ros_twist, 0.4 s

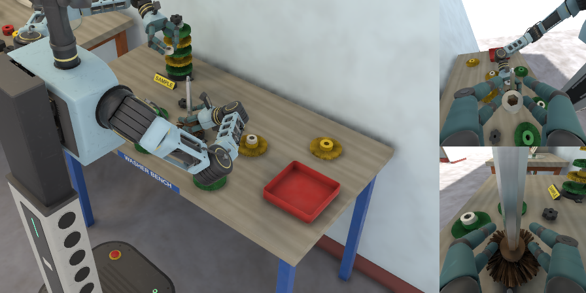R 469 4 74, -14 87 -47, 99 16 0, 51, tips 19 -34 131, 19 34 131, -19 34 131, -19 -34 131. L 493 117 310, -19 -87 -46, -98 21 0, 31, tips 19 24 131, 19 -24 131, -19 -24 131, -19 23 131. Base. Camera -528 -1114 1244, 54 53 -66, 69 -72 0

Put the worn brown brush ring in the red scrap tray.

right_twist: {linear: {x: 0.000, y: 0.002, z: -0.001}, angular: {x: 0.00, y: 0.00, z: 0.00}}
right_gripper: {position: 0.036}
right_thumb: {thumb_x: 0.000, thumb_y: 0.005, thumb_z: 0.000}
right_index: {index_x: 0.000, index_y: -0.004, index_z: 0.000}
right_middle: {middle_x: 0.000, middle_y: -0.008, middle_z: 0.000}
right_ring: {ring_x: 0.000, ring_y: 0.008, ring_z: 0.000}
left_twist: {linear: {x: 0.001, y: 0.001, z: 0.000}, angular: {x: 0.00, y: 0.00, z: 0.00}}
left_gripper: {position: 0.031}
left_thumb: {thumb_x: 0.000, thumb_y: 0.000, thumb_z: 0.000}
left_index: {index_x: 0.000, index_y: 0.000, index_z: 0.000}
left_middle: {middle_x: 0.000, middle_y: 0.000, middle_z: 0.000}
left_ring: {ring_x: 0.000, ring_y: 0.000, ring_z: 0.000}
cmd_vel: {linear: {x: 0.000, y: 0.000}, angular: {z: 0.000}}
